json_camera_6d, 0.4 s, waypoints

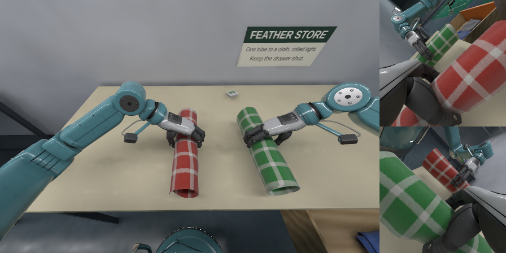R 239 61 432, -15 65 74, -99 -10 -11, 70, tips 15 0 124, 21 85 125, 4 85 126. L -12 61 432, 14 65 74, -99 8 11, 69, tips 15 -5 124, 21 -89 125, 4 -90 125. Base. Head 0 49. Camera 1268, 0 -66 -75
{"right": {"position": [0.239, 0.061, 0.432], "rotation": [-0.005, 0.752, -0.659, -0.989, -0.100, -0.107], "gripper": 0.070, "thumb": [0.015, 0.000, 0.124], "index": [0.021, 0.085, 0.125], "middle": [0.004, 0.085, 0.126]}, "left": {"position": [-0.012, 0.061, 0.432], "rotation": [-0.009, 0.752, -0.659, -0.990, 0.085, 0.110], "gripper": 0.069, "thumb": [0.015, -0.005, 0.124], "index": [0.021, -0.089, 0.125], "middle": [0.004, -0.090, 0.125]}, "base": [0.000, 0.000, 0.000], "head": [0.002, 0.851]}

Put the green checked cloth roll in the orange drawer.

{"right": {"position": [0.239, 0.061, 0.432], "rotation": [-0.005, 0.752, -0.659, -0.989, -0.100, -0.107], "gripper": 0.055, "thumb": [0.015, 0.017, 0.125], "index": [0.020, 0.075, 0.125], "middle": [0.004, 0.079, 0.125]}, "left": {"position": [-0.012, 0.060, 0.432], "rotation": [-0.009, 0.752, -0.659, -0.990, 0.085, 0.110], "gripper": 0.054, "thumb": [0.016, -0.021, 0.124], "index": [0.021, -0.080, 0.125], "middle": [0.004, -0.084, 0.125]}, "base": [-0.008, -0.005, 0.001], "head": [0.003, 0.851]}
